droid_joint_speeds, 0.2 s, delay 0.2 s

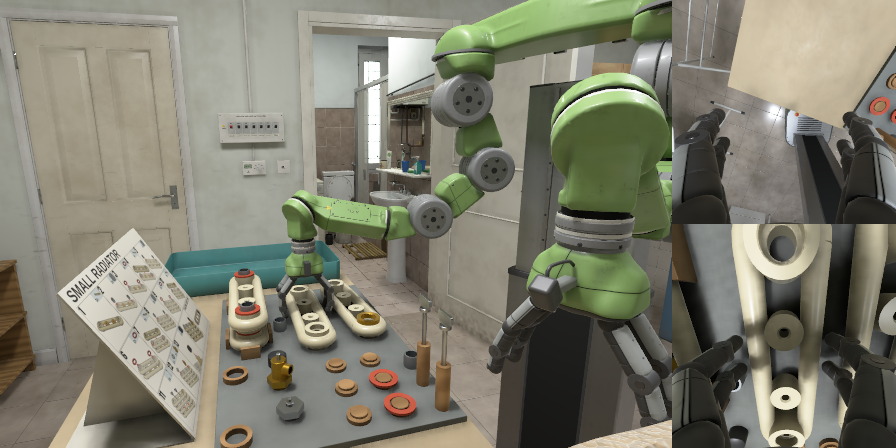R joints 34 -23 62 63 136 126 -58, 390 -405 43, 0 0 -100, -94 34 0, 91, tips 18 -53 147, 18 54 147, -18 54 147, -18 -54 147. L joints 8 -27 95 49 69 -158 151, 460 252 210, 0 0 -100, 0 -100 0, 126, tips 18 74 147, 18 -74 147, -18 -74 147, -18 74 147. Torso joints 832. Base. Camera 849 405 458, -55 -81 -21, -82 57 -2

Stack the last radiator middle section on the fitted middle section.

[0.00, 0.00, 0.00, 0.00, 0.00, 0.00, 0.00, 0.46, 0.000, 0.000, 0.000, 0.000, 0.003, 0.000, 0.000, 0.003, 0.000, 0.000, 0.006, 0.000, 0.00, 0.00, 0.00, 0.00, 0.00, 0.00, 0.00, 0.00, 0.000, 0.000, 0.000, 0.000, 0.000, 0.000, 0.000, 0.000, 0.000, 0.000, 0.000, 0.000, 0.000, 0.000, 0.000, 0.00]
